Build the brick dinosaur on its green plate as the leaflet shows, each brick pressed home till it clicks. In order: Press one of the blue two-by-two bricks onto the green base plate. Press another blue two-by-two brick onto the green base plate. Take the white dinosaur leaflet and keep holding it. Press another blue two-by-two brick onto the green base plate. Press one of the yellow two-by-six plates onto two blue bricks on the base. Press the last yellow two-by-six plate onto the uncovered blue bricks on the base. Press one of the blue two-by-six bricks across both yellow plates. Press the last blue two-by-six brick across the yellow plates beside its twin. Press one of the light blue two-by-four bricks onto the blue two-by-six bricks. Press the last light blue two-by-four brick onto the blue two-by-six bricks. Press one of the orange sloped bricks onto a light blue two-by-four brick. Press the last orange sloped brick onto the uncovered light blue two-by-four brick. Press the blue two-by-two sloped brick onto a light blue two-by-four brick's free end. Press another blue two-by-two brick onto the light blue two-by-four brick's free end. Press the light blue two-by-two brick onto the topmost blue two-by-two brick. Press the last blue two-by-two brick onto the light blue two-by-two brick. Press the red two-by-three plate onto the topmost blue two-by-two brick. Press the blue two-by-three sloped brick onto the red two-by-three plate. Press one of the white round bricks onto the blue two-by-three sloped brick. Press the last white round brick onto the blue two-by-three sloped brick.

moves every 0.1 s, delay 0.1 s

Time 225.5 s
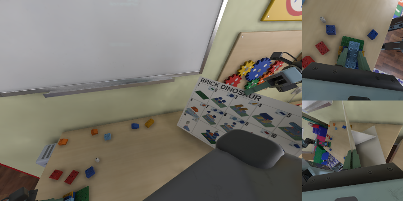C541 R596564333428569510556550566003e640561260 L421624254547585523543501410031e364547178

hold
hold
hold
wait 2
L498489501
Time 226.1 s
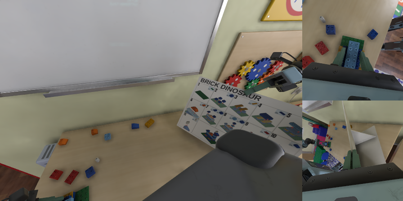C541 R596564333428569510556550566003e640561260 L421625254547585523543501410044e365548178

L496479504500498500500
L492479513500494500500
L486487522500489500500
L480494530500485500500
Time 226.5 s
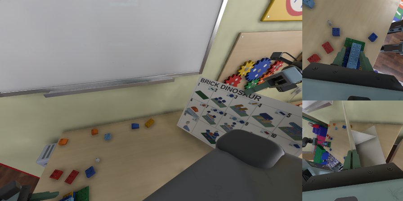C541 R596564333428569510556550566003e640561260 L418618258545585526549501413044e365546176

L476500534500483500500e498494516
L475503536500481500500
L475505536500481500500
L475507535500481500500
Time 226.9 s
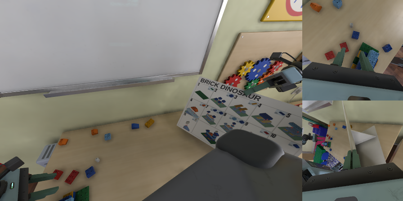C541 R596564333428569510556550566003e640561260 L408618272537585537570500428044e364544183

L474508535500481500500
L474508535500481500500e501497526
L474508535500481500500e502498527
L474508535500481501500
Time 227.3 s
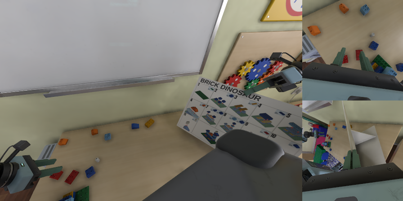C541 R596564333428569510557550566003e640561260 L397621288526585545587499451044e364544193

L475509535500482501500
L474509534500482500500
L474508534501481500500
L474508534501481501500e507502529
